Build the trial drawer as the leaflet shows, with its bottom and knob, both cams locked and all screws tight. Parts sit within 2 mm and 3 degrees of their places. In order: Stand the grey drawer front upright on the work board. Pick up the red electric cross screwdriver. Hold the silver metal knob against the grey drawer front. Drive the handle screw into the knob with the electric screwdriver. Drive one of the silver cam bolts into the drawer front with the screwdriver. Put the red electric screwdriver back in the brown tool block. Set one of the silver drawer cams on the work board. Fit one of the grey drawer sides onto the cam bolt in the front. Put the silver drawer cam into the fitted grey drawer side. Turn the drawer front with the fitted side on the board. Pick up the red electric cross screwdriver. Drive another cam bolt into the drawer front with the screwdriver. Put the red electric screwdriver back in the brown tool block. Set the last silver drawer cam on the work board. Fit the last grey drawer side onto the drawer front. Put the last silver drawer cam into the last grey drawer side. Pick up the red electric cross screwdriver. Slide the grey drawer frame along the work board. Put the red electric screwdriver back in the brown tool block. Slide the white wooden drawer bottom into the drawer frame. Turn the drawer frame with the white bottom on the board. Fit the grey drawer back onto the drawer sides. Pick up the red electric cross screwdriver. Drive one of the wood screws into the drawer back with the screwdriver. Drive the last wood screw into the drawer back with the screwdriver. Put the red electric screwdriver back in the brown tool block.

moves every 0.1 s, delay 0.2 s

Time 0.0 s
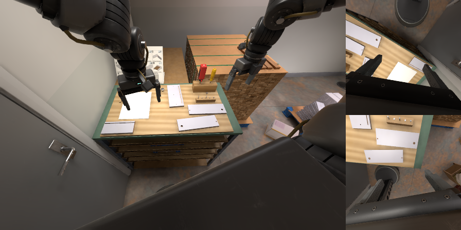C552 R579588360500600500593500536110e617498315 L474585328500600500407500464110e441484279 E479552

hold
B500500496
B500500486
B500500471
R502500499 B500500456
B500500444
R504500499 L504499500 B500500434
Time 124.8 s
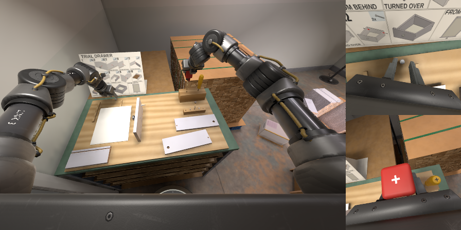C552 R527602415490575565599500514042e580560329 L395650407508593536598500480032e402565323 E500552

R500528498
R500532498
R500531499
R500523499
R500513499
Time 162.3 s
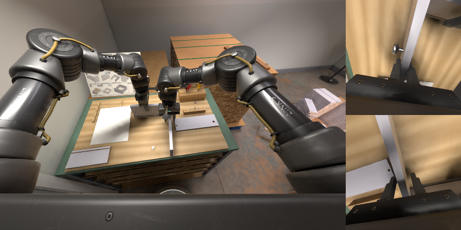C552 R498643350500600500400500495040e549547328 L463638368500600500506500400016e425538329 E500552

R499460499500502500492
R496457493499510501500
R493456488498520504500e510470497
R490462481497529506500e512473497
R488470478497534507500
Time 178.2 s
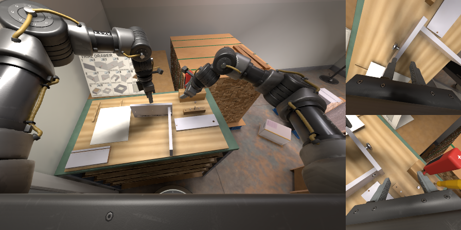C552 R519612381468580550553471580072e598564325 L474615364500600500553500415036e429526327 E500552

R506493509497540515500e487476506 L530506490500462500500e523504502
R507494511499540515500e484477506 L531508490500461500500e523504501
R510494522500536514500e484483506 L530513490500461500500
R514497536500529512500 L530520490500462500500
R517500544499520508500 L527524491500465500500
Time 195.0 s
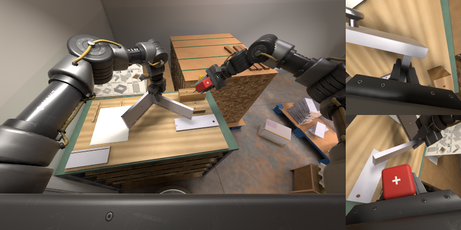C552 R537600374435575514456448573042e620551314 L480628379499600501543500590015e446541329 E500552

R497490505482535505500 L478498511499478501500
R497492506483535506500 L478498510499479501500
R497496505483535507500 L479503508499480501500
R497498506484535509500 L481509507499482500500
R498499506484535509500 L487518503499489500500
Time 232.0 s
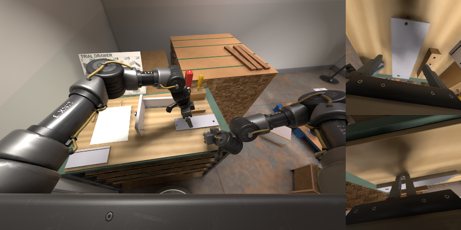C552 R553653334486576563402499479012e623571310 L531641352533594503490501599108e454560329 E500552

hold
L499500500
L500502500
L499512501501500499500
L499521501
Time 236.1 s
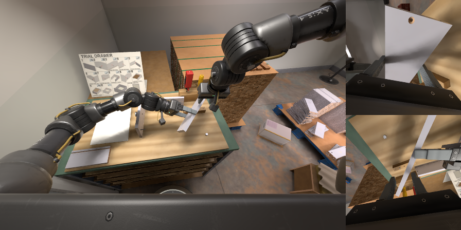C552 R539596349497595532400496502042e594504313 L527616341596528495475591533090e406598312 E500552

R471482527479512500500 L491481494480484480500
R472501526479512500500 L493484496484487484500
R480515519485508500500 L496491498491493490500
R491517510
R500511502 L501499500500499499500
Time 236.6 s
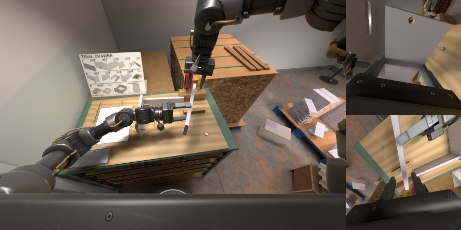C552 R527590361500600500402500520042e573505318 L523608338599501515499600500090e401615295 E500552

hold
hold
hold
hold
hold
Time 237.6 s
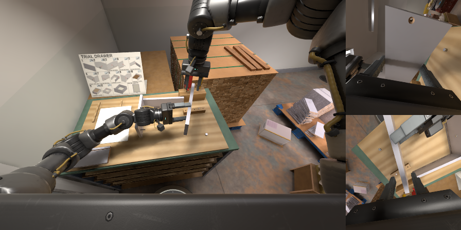C552 R526592361500600500402500520042e571507320 L523608338599501515499600500090e401615295 E500552

R501511499
R502522498501501500500
R502530498
R500529500
R500525500
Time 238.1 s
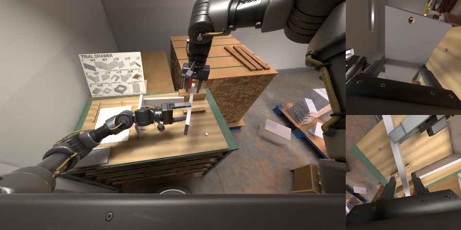C552 R527600361500600501402500521042e573511322 L523608338599501515499600500090e401615295 E500552

R499519500
R500510499
R500504499
hold
R500500499500500500460
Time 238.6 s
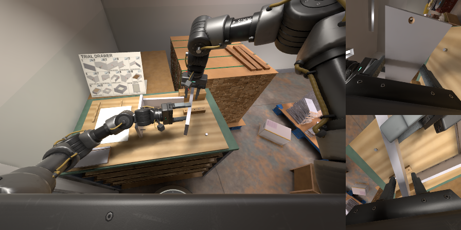C552 R527606361500600501402500521042e573516324 L523608338599501515499600500090e401615295 E500552

R500499500500500500460
R500499500500500500460
R500499500500500500462
R500500499
hold
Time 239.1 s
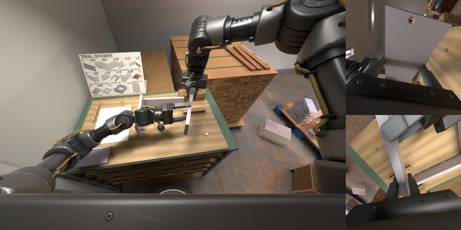C552 R527606361500600501402500521015e573516324 L523608338599501515499600500090e401615295 E500552

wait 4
L501499500500500500520
hold
R499500500500500500500
hold
hold
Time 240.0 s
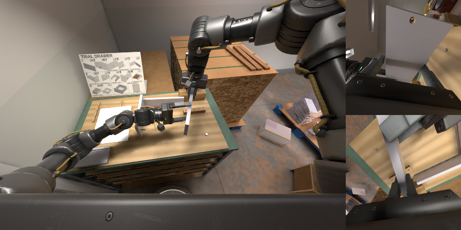C552 R527607361500600501402500521015e573516324 L523608339599501515499600500110e401615295 E500552

hold
L496501499
L490500498
L479499497502501500460
L467497496504502501460
L463494498512506504460
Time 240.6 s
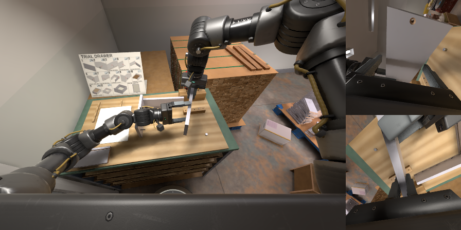C552 R527607361500600501402500521015e573516324 L521608338599501515499600500110e398615294 E500552

L469489503522510509460
L477486507530514512467
L481485510533516514500e486450530
L480487511534517514500e490448530
R501499499 L480488510534518513500e493448527
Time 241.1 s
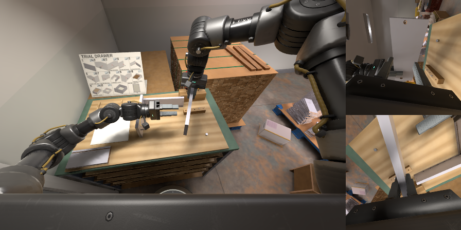C552 R527607361500600501402500521015e573516324 L507604339599510503490595530042e387600299 E500552

L479492509533519513500
L478494510532519512500
L479497511532520512500
L479499511531521511500
L479500511531522512500
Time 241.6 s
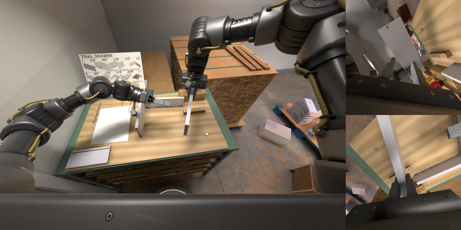C552 R527607361500600501402500521015e573516324 L497600344593533486490562578042e385577310 E500552

L478502511530523512500
L477503511530524512500
L477505512529525511500
L476506512529526512500
L476508513527526512500
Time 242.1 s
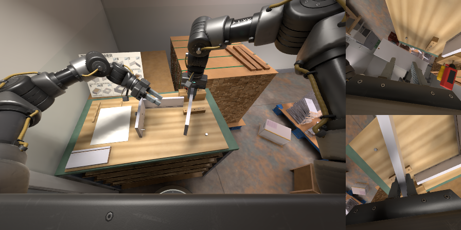C552 R527607361500600501402500521015e573516324 L486601349578559477517517597042e390556318 E500552

L476509513526527513500
L475510514525528513500e523460507
L474511514524529514500
L474513515523530515500
L473516515521530516500
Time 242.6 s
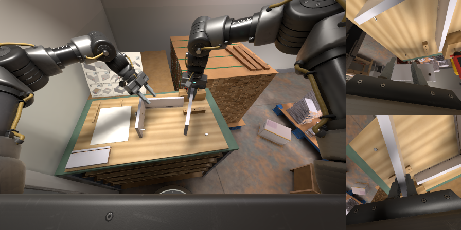C552 R527607361500600501402500521015e573516324 L475605356553582478557484580042e399537321 E500552

L472519516519530517500
L471523517518531518500
L471526517517531519500
L473526516515529518500
L477523514512524516500
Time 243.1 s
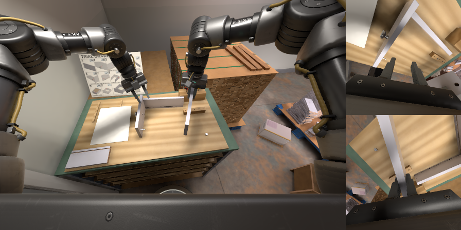C552 R527607361500600501402500521015e573516324 L461614364521597489592485536042e411528324 E500552

L485515510508517511500
L492508505504509506500
hold
hold
hold
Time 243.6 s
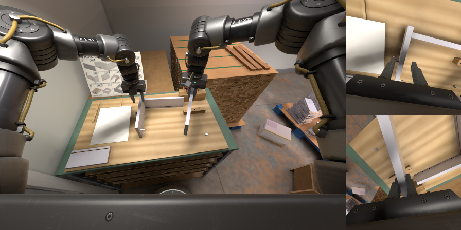C552 R527607361500600501402500521015e573516324 L453622369500600500600500506042e417527325 E500552

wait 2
L501513500
L501526500501499500500
L500535499
L499534500e501519504
L499527500
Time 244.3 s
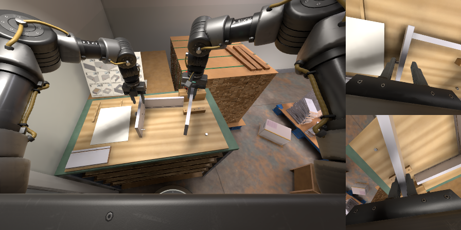C552 R527606361500600501402500521015e573516324 L453628369500600500600500506042e417533326 E500552

L500519500
L501510499
hold
hold
L500500499500500499460
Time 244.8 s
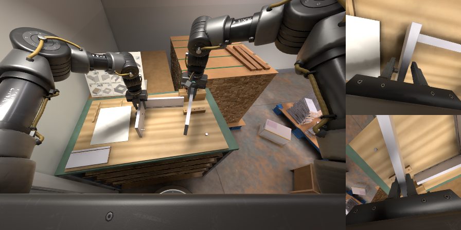C552 R527607361500600501402500521015e573516324 L453638369500600500600500507042e418538327 E500552

L500500500500500500460
L500500500500500500462
hold
hold
hold
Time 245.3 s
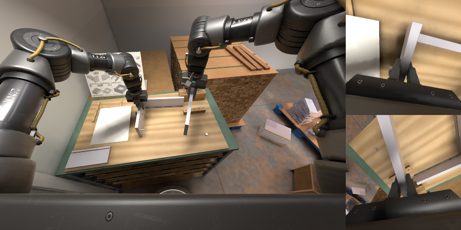C552 R527607361500600501402500521015e573516324 L453638369500600501600500507016e418538327 E500552

hold
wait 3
L503499488500495500500
L506499477500490500500
L509499465500484500500
L510499459499482500500
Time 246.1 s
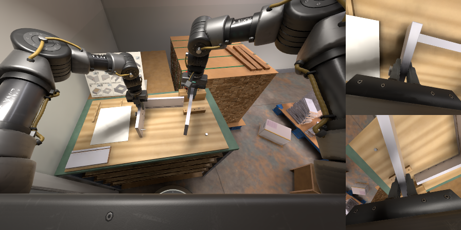C552 R527607361500600501402500521015e573516323 L454638365500600501599500512016e416537327 E500552

L510499455499480500500
L510499455499481499500
L510499457499480499500e491500497
L509499456499480499500
L508499457499479499500
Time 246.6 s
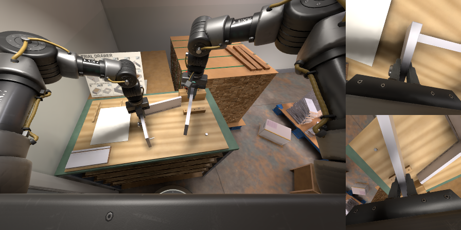C552 R527607361500600501402500521015e573516324 L458638348499600501592500540016e410538325 E500552

L507499456499479499500
L506500459499479499500
L504500460499479499500
L502500461499479499500
L501500462499479499500e501500501
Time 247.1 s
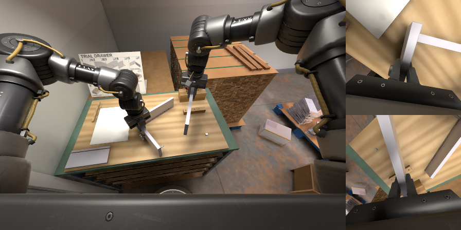C552 R527606361500600501402500521015e573516324 L461637328499600501572500570016e409540325 E500552

L500500463499479499500
L499500464499479499500
L497499465499479499500
L497499468499480499500
L497500473499482499500
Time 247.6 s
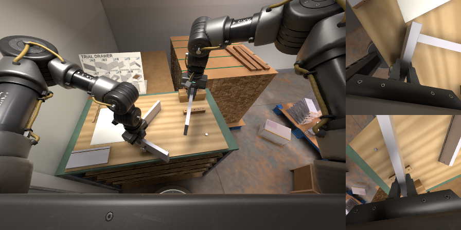C552 R527607361500600501402500521015e573517324 L461638311499600501543500590016e411541326 E500552

L498500478500486499500
L499500487500492499500
L499499494
hold
hold
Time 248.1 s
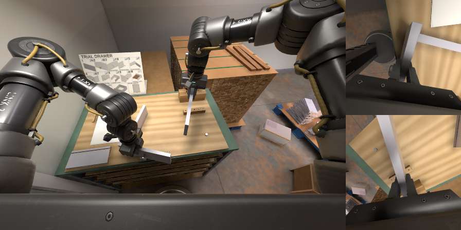C552 R527607361500600501402500521015e573517324 L460638301499600500521500598016e414542327 E500552

L500500500500499499500
R498498497499494500500
R495497493499484500500
R492496489500472500500e495488495
R490495486500464500500e494485493
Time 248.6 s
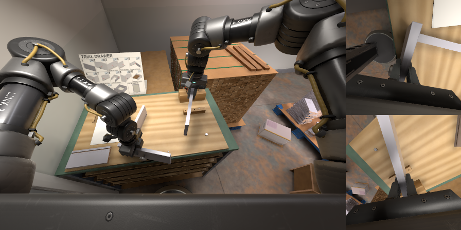C552 R526607360500600501401500512015e572516323 L460638301499600500520500598016e414542327 E500552

R489496484500460500500
R488499483499459500500
R488502484499459500500
R488504484499458500500
R489507484499459500500
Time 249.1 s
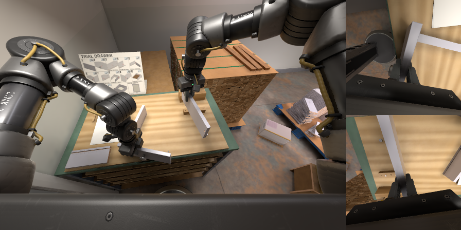C552 R522606354500600501410500456015e569510321 L460638301499600500520500598016e414541327 E500552

R488510483499459500500
R488512483499459500500e487497498
R488512483499458500500e485496498
R489512483499458500500
R488512483500458500500
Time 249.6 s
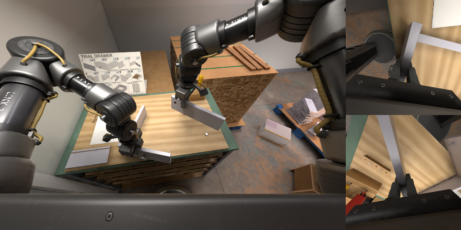C552 R516610346499600500458500409015e564508320 L460638301499600500520500598016e414541327 E500552

R489513484500458500500
R488513484500458500500
R489514484500459499500e487508502
R489516483500459499500e486510503
R488519483500458499500e485512504
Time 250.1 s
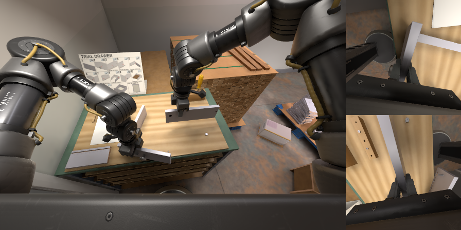C552 R511617339499600500526500404015e558509320 L460638301499600500520500598016e414541327 E500552

R489521484500458499500e486516505
R488525484500458500500e486520506
R489528483500458500500e488527508
R489530484500463500500e486526507
R490532483500469499500
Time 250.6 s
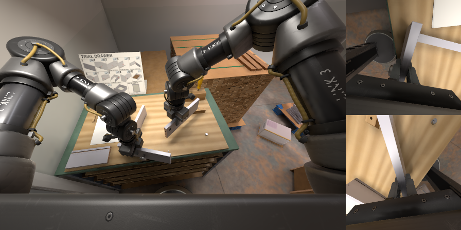C552 R505627331499600499582500443015e552518323 L460638301499600500520500598016e414541327 E500552

R493530485500479499500
R495524488501489500500
R498517492e499519505
R499511495e505518506
R500505497e504513504
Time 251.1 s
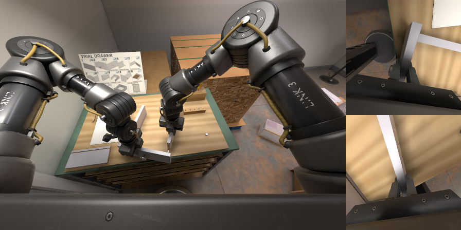C552 R502641325500600499598499478015e546528325 L460638301499600500520500598016e414541327 E500552

hold
hold
hold
hold
R500501496500499500500
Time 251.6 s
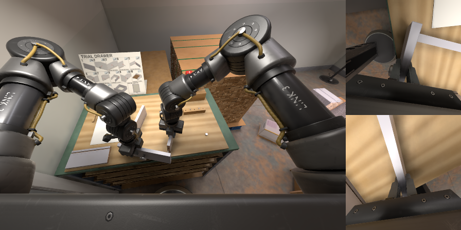C552 R501643324500600500598500478015e547532326 L460638301499600500520500598016e413541327 E500552

R500500494500498500500
R500500492
R500500492
hold
hold
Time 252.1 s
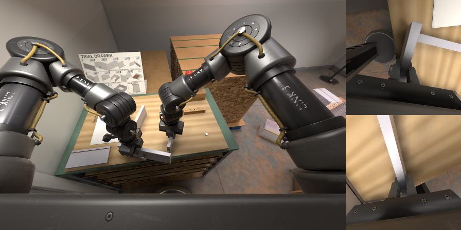C552 R501643321500600500598500480015e547531326 L460638301499600500520500598016e413541327 E500552

hold
R499500499
R499500497
R499500496
R499500495
